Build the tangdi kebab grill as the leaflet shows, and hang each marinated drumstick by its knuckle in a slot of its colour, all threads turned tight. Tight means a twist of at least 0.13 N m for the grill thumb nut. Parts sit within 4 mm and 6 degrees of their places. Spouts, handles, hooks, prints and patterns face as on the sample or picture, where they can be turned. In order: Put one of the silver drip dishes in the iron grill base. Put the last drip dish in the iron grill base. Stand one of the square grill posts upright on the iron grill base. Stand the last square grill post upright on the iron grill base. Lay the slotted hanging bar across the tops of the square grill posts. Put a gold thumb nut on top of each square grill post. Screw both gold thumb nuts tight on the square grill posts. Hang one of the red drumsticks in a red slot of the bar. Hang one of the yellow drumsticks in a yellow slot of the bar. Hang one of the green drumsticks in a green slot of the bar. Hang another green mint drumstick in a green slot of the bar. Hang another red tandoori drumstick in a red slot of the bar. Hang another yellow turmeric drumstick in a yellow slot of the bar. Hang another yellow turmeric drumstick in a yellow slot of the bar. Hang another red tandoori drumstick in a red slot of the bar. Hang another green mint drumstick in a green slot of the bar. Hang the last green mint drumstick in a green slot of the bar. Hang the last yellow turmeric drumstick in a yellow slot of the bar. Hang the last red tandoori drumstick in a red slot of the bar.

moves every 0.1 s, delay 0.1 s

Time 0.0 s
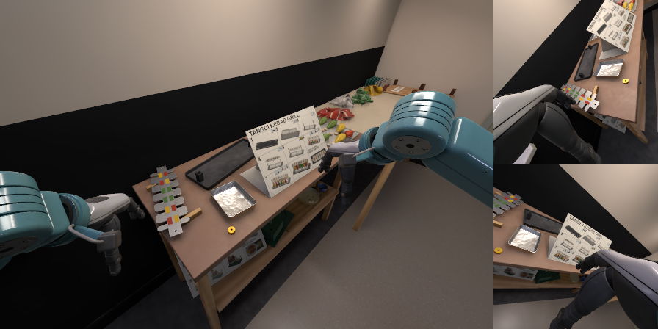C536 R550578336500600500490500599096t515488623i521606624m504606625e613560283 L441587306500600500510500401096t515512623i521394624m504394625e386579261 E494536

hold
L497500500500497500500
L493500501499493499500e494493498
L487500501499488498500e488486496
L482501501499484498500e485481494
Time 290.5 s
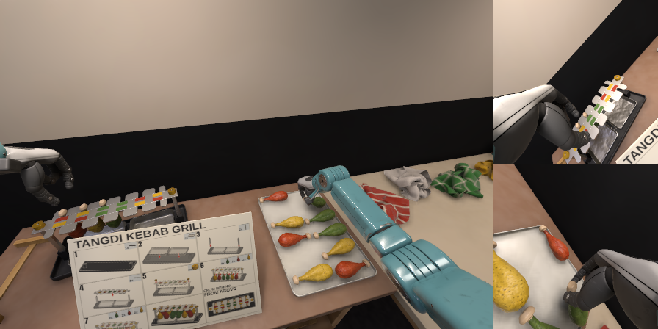C536 R559637386509600504465500594007t515531624i516562625m506544568e578589291 L396578329500600500510500401020t515478624i515429626m506457574e367555243 E494536

R519451507493500517500
R519453504494500517500m500500497
R518464487496500512500
R516476469497500507500
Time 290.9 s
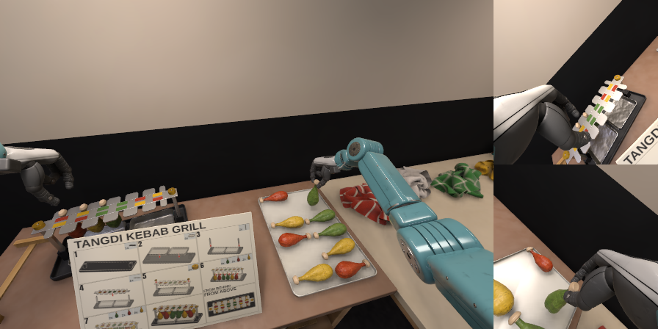C536 R566619385487599496465499594007t515531624i516562625m507544565e584581295 L396578329500600500510500401020t515478624i515429626m506457574e368555243 E494536

R512488465i501494499m500501498
R507493472
R503498485e513505487
R501499495
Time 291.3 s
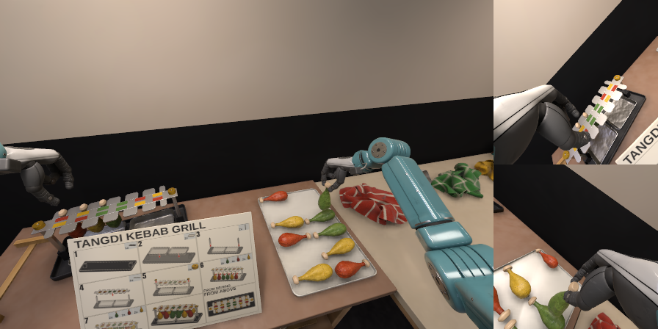C536 R569615374484599495465500594007t515531624i516562625m507545563e593587286 L396578329500600500510500401020t515478624i515429626m506457574e368555244 E494536

hold
L500500500
hold
hold
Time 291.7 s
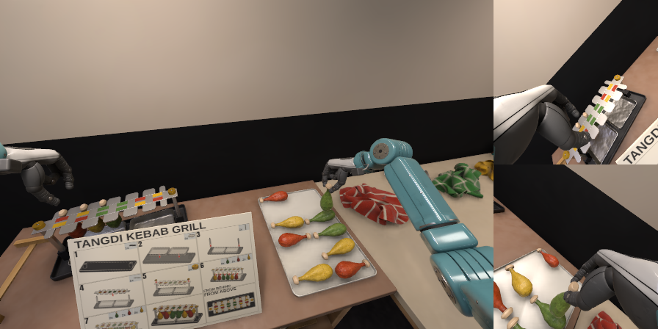C536 R569615374484599494465500594007t515531624i516562625m507545563e593586286 L396578329500600500510500401020t515478624i515429626m506457574e368555243 E494536

hold
B500502505
B500507518
B500514536
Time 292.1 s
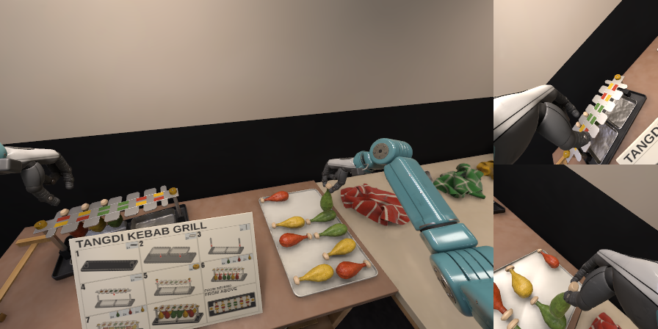C536 R569615374484599494465500594007t515531624i516562625m507545563e593586286 L396577329499600500510500401020t515478624i515429626m506457574e367555243 E494536

B499520551
R497499499 B499523559
B499523560
B499520554
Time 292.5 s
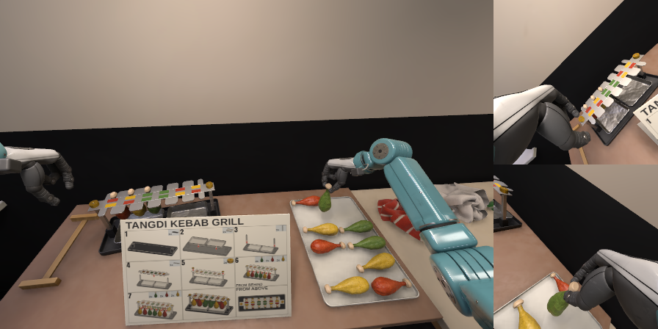C536 R569615374484599494465500594007t515531624i516562625m507545563e594587286 L396578329500600500510500401020t515478624i515429626m506457574e368555243 E494536

B499515540
B500509522
L502499500500500500500 B501504511
B502506517
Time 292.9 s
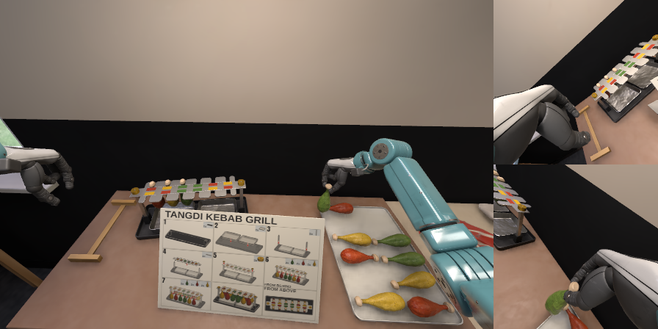C536 R569615374485599494465500594007t515531624i516562625m507545563e594587286 L396578329500600500510500400020t515478624i515429626m506457574e368555244 E494536

B503513534
B504520551
B505523560
B505523560
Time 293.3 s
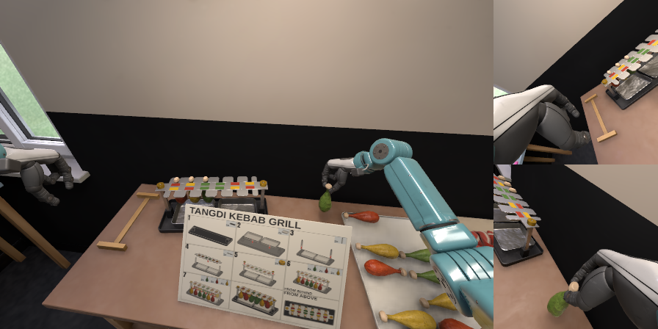C536 R569615374484599494465500594007t515531624i516562625m507545563e594587286 L396578329500600500510500401020t515478624i515429626m506457574e368555243 E494536

B505521553
B504516540
B502509522
hold
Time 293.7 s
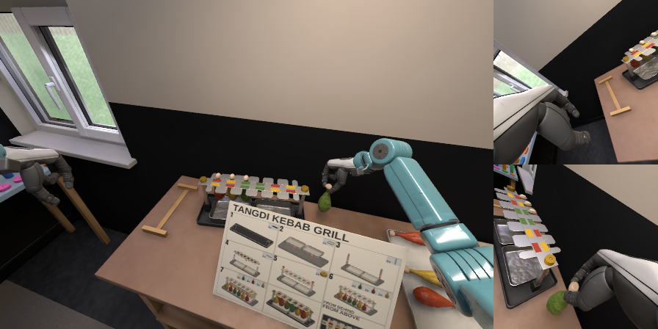C536 R569615374485599494465500594007t515531624i516562625m507545563e594586286 L396578329500600500510500400020t515478624i515429626m506457574e369555243 E494536

hold
hold
hold
hold
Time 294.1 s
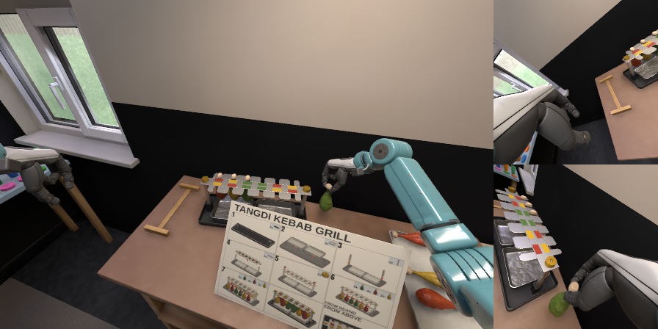C536 R569615374484599494465500594007t515531624i516562625m507545563e594587286 L396578329500600500510500401020t515478624i515429626m506457574e367555243 E494536

hold
hold
hold
hold
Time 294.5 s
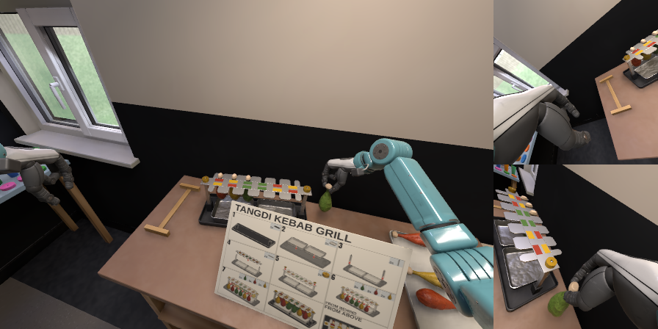C536 R569615374484599494465500594007t515531624i516562625m507545563e593587286 L396578329500600500510500401020t515478624i515429626m506457574e367555243 E494536

R495499507500504500500
R491498516501509500500
R485497525502514500500
R481498529502517500500
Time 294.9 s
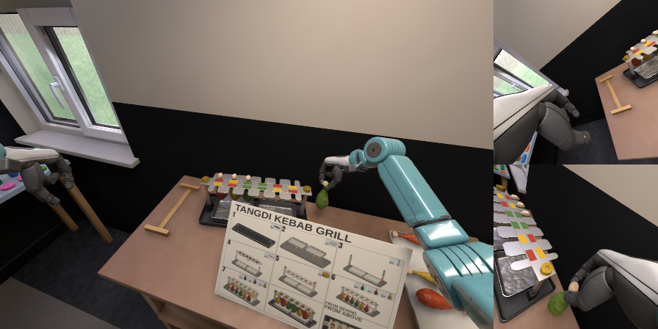C536 R566615380484599497476499597007t515531624i516562625m507545563e589586289 L396578329500600500510500401020t515478624i515429626m506457574e367555243 E494536

R472497530501517500500
R465497528501516500500
R455499521501510500500
R448500513501504499500
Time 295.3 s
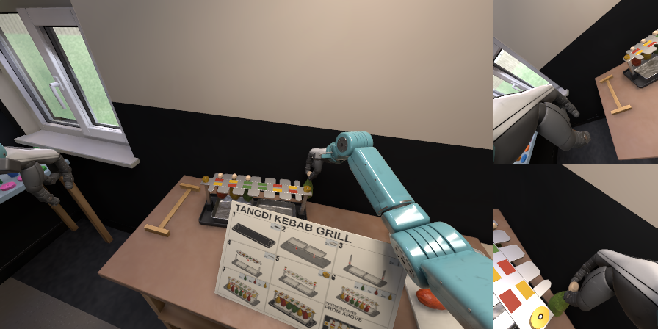C536 R552614391483599501496498600007t515531624i516562625m507545563e576582297 L396578329500600500510500401020t515478624i515429626m506457574e368555243 E494536

R445501509
R444501508
R444501508
R447501506
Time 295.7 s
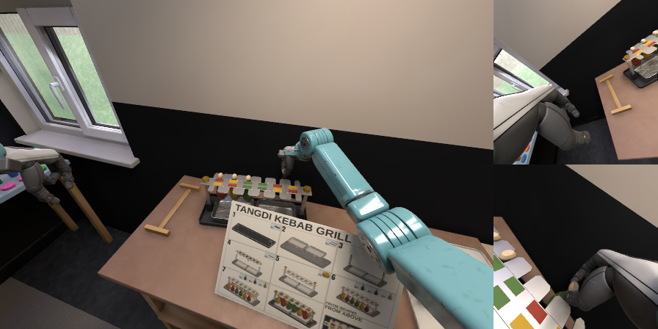C536 R528614395484599502497498600007t515531624i516562625m507545563e561578301 L396578329500600500510500401020t515478624i515429626m506457574e367555243 E494536

R456502496
R467503486
R482503481
R492502481
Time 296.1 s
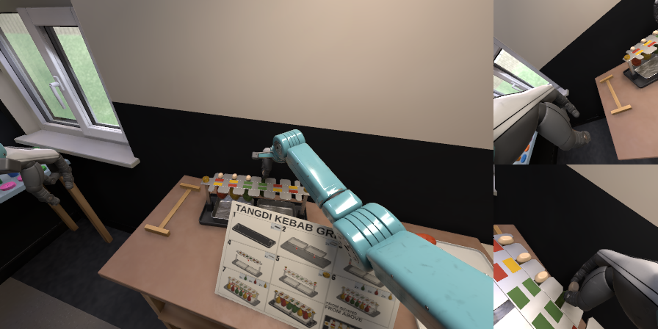C536 R514615391484599502497497600007t515531624i516562625m507545563e554580300 L396578329500600500510500401020t515478624i515429626m506457574e368555243 E494536

R498502488
hold
R500500500
hold
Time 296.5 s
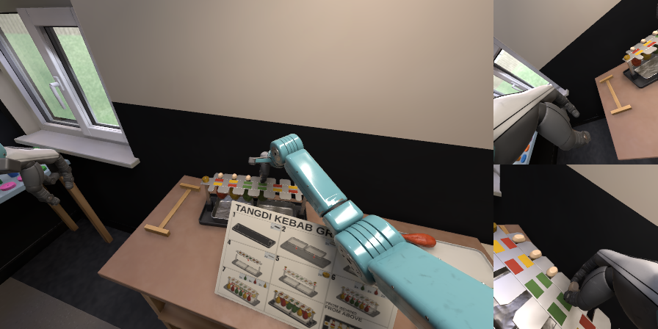C536 R513616387484599502497497600007t515531624i516562625m507545563e555583298 L396578329500600500510500401020t515478624i515429626m506457574e368555243 E494536

hold
hold
hold
R501500499
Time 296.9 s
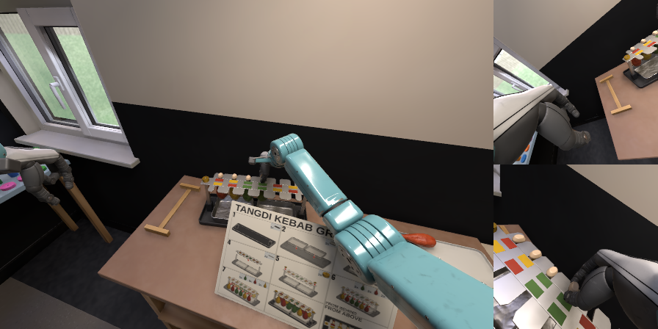C536 R513616388484599502497497600007t515531624i516562625m507545563e555583298 L396578329500600500510500401020t515478624i515429626m506457574e367555243 E494536

R501501499t500505499i500495499
Rt500502500i500498500
Rt500499500i500501500
Rt500499500i500501500
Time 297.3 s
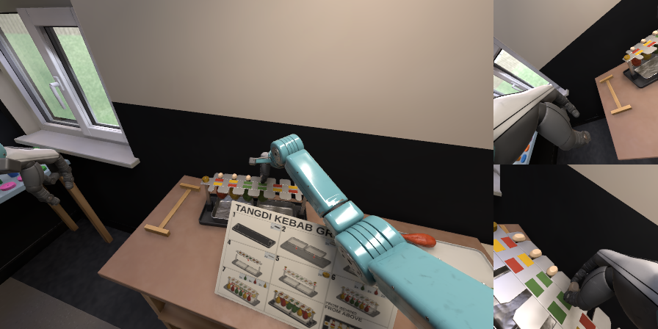C536 R514616387484599502497497600009t515530624i516564626m507545563e555584298 L396578329500600500510500401020t515478624i515429626m506457574e367555243 E494536

Rt500498500i500502500
Rt500498500i500502500
Rt500494500i500506500m500499503
Rt500494500i500506500m500499505
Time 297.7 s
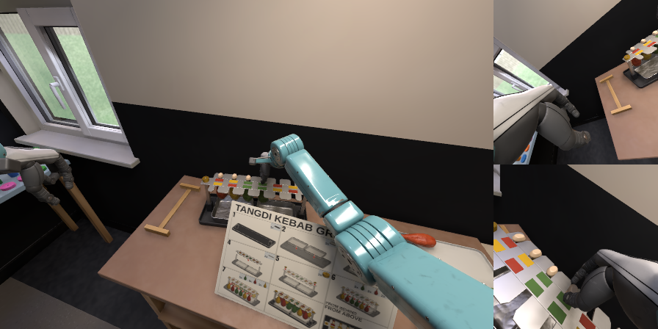C536 R514616387484599502497497600013t515528624i515566626m507544563e555584298 L396578329500600500510500401020t515478624i515429626m506457574e367555243 E494536

Rt500495500m500498507
Rt500497500m500499507
Ri500501500m500500506
Rm500501504
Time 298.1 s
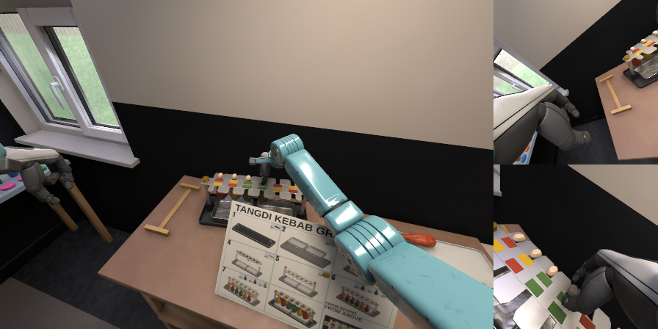C536 R514616387484599502497497600019t515523624i515571626m507543572e555584298 L396578329500600500510500401020t515478624i515429626m506457574e367555243 E494536

R500498500
R501487500
R504476499m500500501
R520476495500502500500
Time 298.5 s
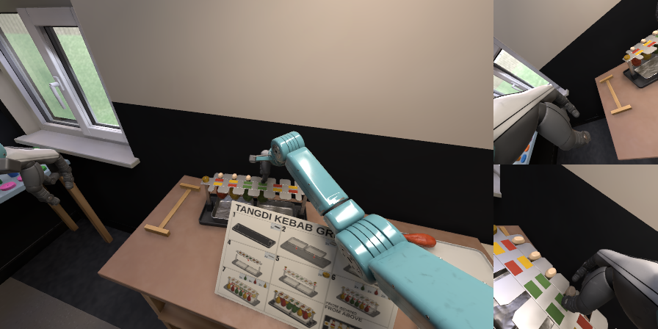C536 R514611387484599502497497600020t515522624i515571626m507543574e556582299 L396578329500600500510500401020t515478624i515429626m506457574e368555243 E494536

R538482490499504499500e532504497
R550489487499505498500e540507493
R553492486499505498500
R553494486499505498500
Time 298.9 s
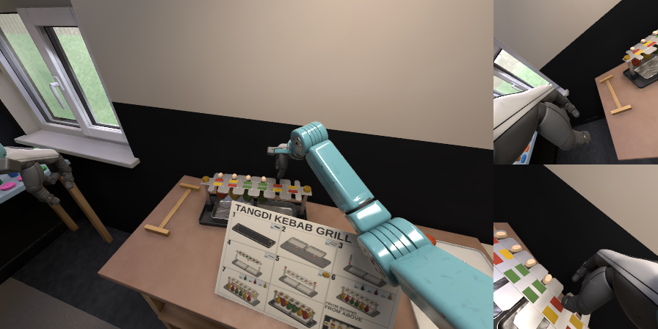C536 R533606382486599503503498600020t515522624i515571626m507543574e570585296 L396578329500600500510500401020t515478624i515429626m506457574e367555243 E494536

R554494486499505498500
R554496486499505498500
R554499486499505498500
R554504486498506498500
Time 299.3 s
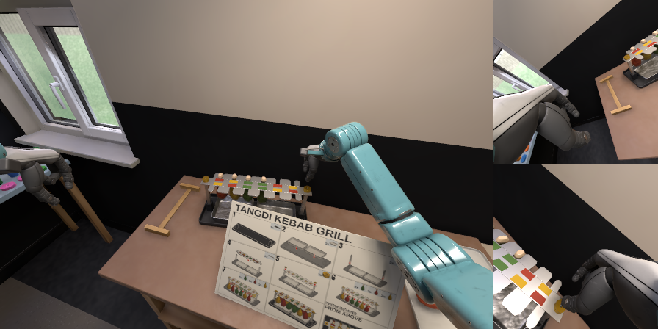C536 R555604376489599503511498599020t515522624i515571626m507543574e584588290 L396578329500600500510500401020t515478624i515429626m506457574e367555243 E494536

R553509486498506498500
R552514486499505497500
R551517487499505497500
R550521487499505498500
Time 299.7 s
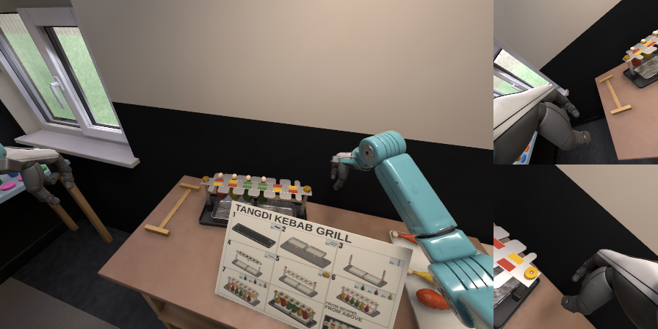C536 R577609371493600502518499598020t515522624i515571626m507543574e595590281 L396578329500600500510500401020t515478624i515429626m506457574e367555243 E494536

R548525487499505498500
R548527487500505498500
R548527487500505498500
R547527487499504498500
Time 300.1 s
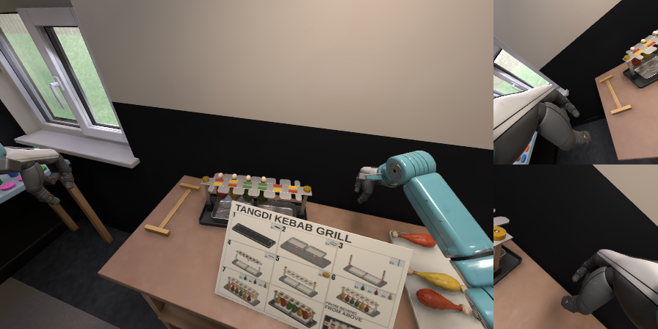C536 R598620365495600502525499597020t515522624i515571626m507543574e604592271 L396578329500600500510500401020t515478624i515429626m506457574e367555243 E494536

R547527488499504498500
R547527488499505498500
R547526487499505498500
R546526487499505498500
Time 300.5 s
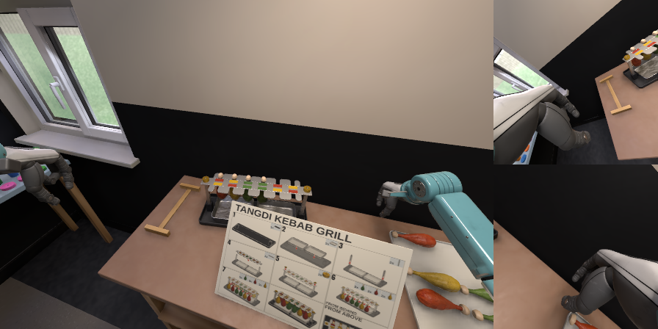C536 R617631360497600500532500595020t515522624i515571626m507543574e609591264 L396578329500600500510500401020t515478624i515429626m506457574e367555243 E494536

R544525488500504498500
R536521490500504498500
R526515493
R514508496500502499500
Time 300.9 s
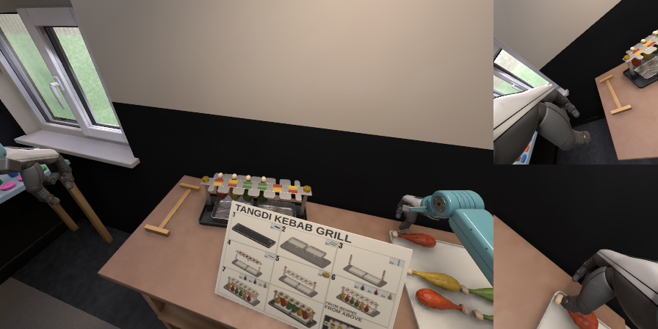C536 R633640356499600500536500593020t515522624i515571626m507543574e611591262 L396578329500600500510500401020t515478624i515429626m506457574e367555243 E494536

hold
hold
hold
hold
hold
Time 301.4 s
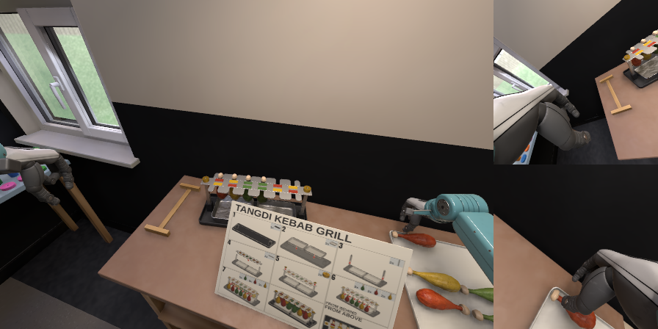C536 R634640355500600500537500593020t515522624i515571626m507543574e611591262 L396578329500600500510500401020t515478624i515429626m506457574e367555243 E494536

hold
R500510501
R500520501500499500500
R500527500
R501527500
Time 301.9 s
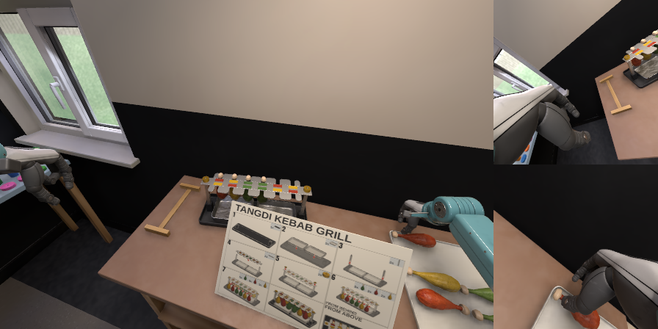C536 R634647356500600500537500593020t515522624i515571626m507543574e609592263 L396578329500600500510500401020t515478624i515429626m506457574e367555243 E494536

R500526500
R500521500
R500513500
hold
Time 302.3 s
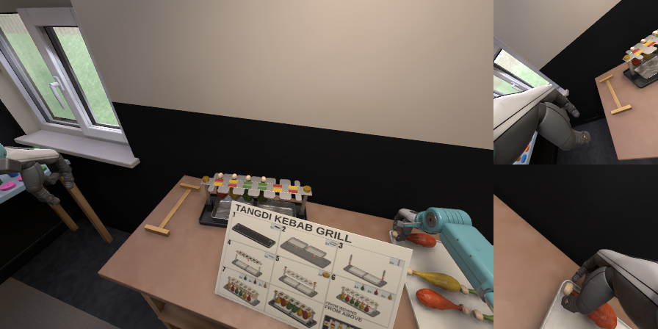C536 R634656356500600500537500593020t515522624i515572626m507543574e606594265 L396578329500600500510500401020t515478624i515429626m506457574e368555243 E494536

hold
Rt500502500
Rt500504500
Rt500504500
Rt500504500
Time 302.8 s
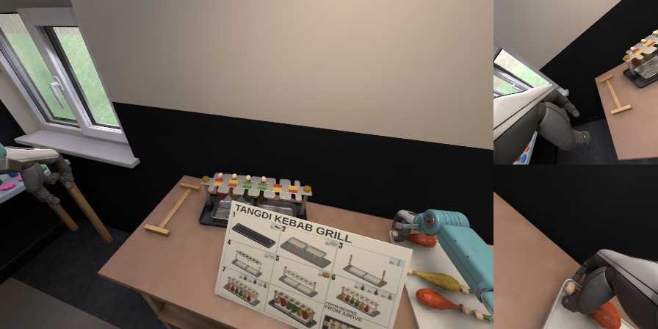C536 R634656356500600500537500593018t515525624i515573626m507543574e606594265 L396578329500600500510500401020t515478624i515429626m506457574e368555243 E494536

Rt500503500
Rt500503500
Rt500503500
Rt500503500
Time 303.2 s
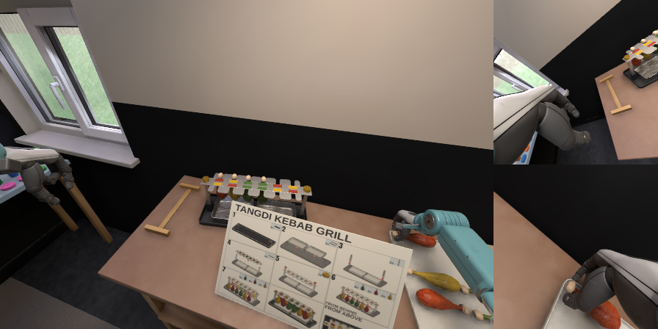C536 R634656356500600500537500593014t515528624i515573626m507543574e606594265 L396578329500600500510500401020t515478624i515429626m506457574e368555243 E494536

Rt500503500
Rt500503500
Rt500503500
Rt500503500
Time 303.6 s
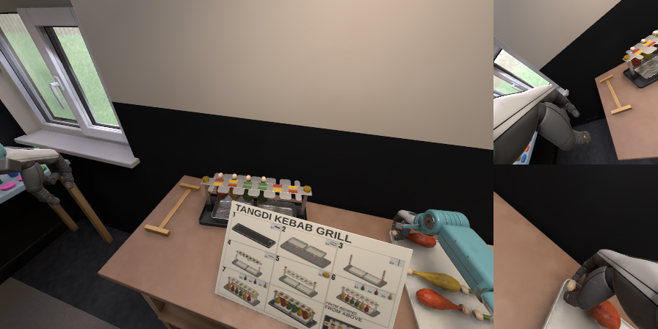C536 R634656356500600500537500593011t515532624i515573626m507543574e606594265 L396578329500600500510500401020t515478624i515429626m506457574e368555243 E494536

Rt500503500
Rt500503500
Rt500503500
Rt500503500
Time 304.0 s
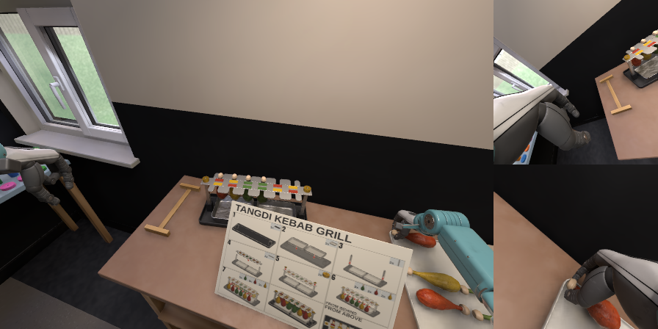C536 R634656356500600500537500593008t516535625i515573626m507543574e606594265 L396578329500600500510500401020t515478624i515429626m506457574e368555243 E494536

Rt500501499i500495499
Rt500505498i500491498m500500497
Ri501490498
Rt500506498m500500497
Rm500500497
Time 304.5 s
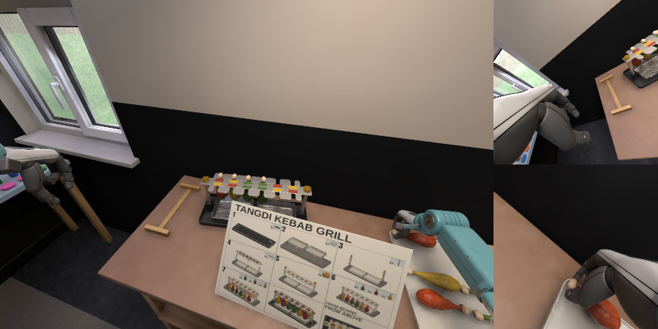C536 R634656356500600500537500593006t515536624i515571625m507543571e606594265 L396578329500600500510500401020t515478624i515429626m506457574e367555243 E494536

Rm500500497
Rm500500497
Rt501504499m500500497
Rm500500497
Rm500500497
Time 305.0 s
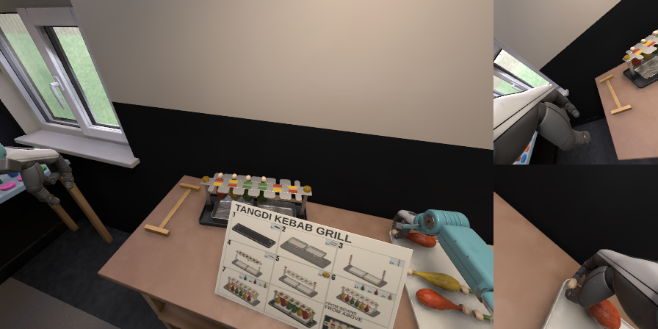C536 R634656356500600500537500593006t515536624i515571625m507544567e606594265 L396578329500600500510500401020t515478624i515429626m506457574e367555243 E494536

Rm500500497
hold
Rm500501498
hold
Rm500501499
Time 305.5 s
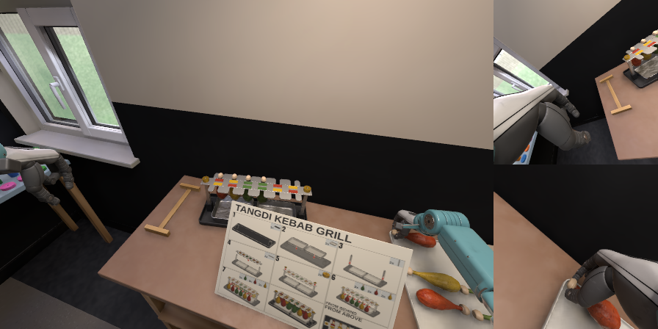C536 R634656356500600500537500593007t516536624i515571625m507545563e606594265 L396578329500600500510500401020t515478624i515429626m506457574e367555243 E494536

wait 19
R500499499
R501490499500500501500
R504479498501500503500
R507465497502500504500
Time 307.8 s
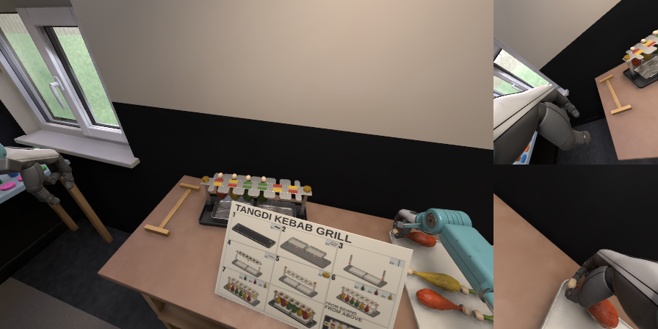C536 R635652355498600501537500593006t516536624i516569625m507545563e608593263 L396578329500600500510500401020t515478624i515429626m506457574e367555243 E494536

R509457497502500505500i500496499
R513453496502500506500t500502499i500498500m500500501
R515453495502500506500i500499500m500500503
R516454494502499506500i500498500m500499504
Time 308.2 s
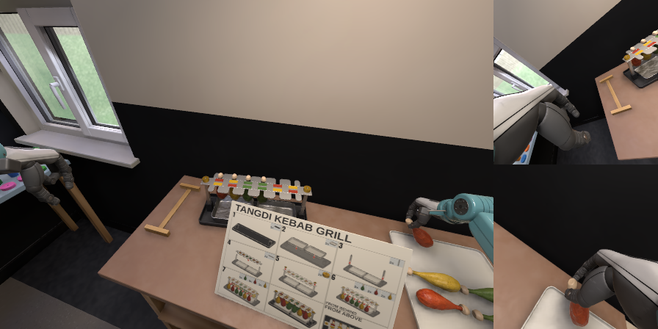C536 R640631353490599504536500593006t516536624i515570625m507545565e615587260 L396578329500600500510500401020t515478624i515429626m506457574e367555243 E494536

R515458494502500506500t500503499i500497499
R512466495502500505500t500504499i500496499m500500501
R509476497501500503500t501505499i501495499m500500499
R505487498m500501498
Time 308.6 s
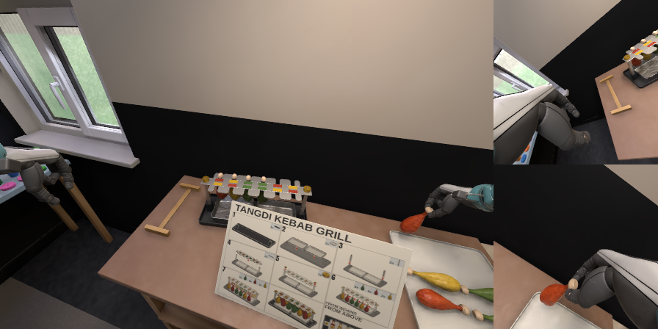C536 R644619352484599506536500593006t515536624i515569625m507544566e620581259 L396578329500600500510500401020t515478624i515429626m506457574e367555243 E494536

Rt501506498i501494499m500501498
R500500500m500501498
Rm500500498
hold
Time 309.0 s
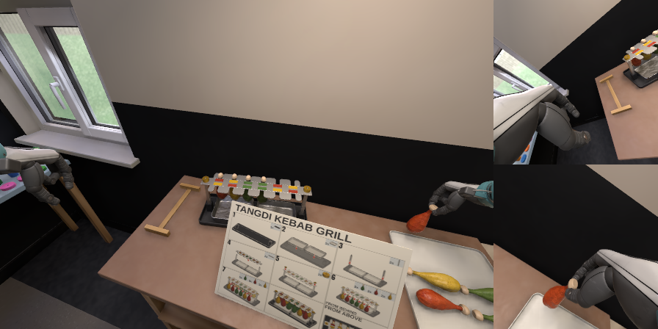C536 R645618351484598506536500593005t516537623i516569625m507545564e620581259 L396578329500600500510500401020t515478624i515429626m506457574e367555243 E494536

hold
hold
R489492503
R478483506
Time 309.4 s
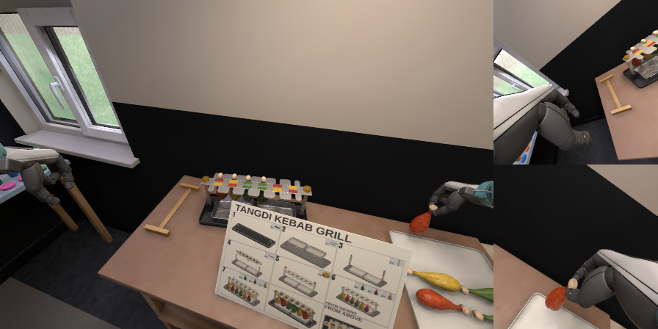C536 R643617352484599506536500593005t516537623i516569625m507545563e620581259 L396578329500600500510500401020t515478624i515429626m506457574e367555243 E494536

R466474509
R458469511e500495507
R454467513
R453468513
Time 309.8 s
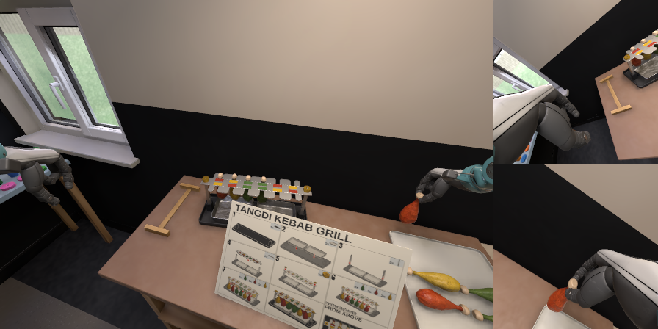C536 R627605356484599506536500593005t516537623i516569625m507545563e620580262 L396578329500600500510500401020t515478624i515429626m506457574e367555243 E494536

R452473516500499501500
R450479519500498500500
R449488523500498500500
R449497526501497500500
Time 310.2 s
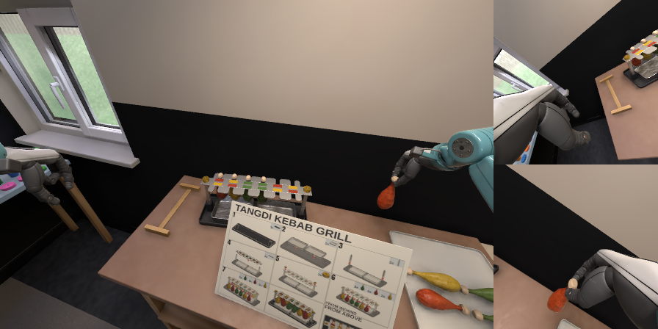C536 R607596364484599506535500594005t516537623i516569625m507545563e614579272 L396578329500600500510500401020t515478624i515429626m506457574e367555243 E494536

R451507529501496500500
R453514531501495499500
R455519532501495499500
R456521531501495499500
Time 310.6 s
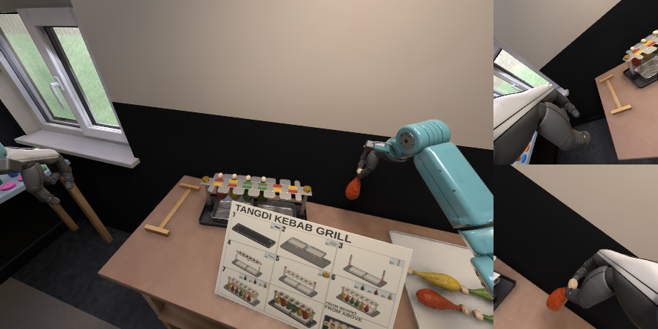C536 R587601376485599506528499596005t516537623i516569625m507545563e601582284 L396578329500600500510500401020t515478624i515429626m506457574e367555243 E494536

R455522530501495499500
R454521528501495499500
R451518524501494498500
R448515520502492498500
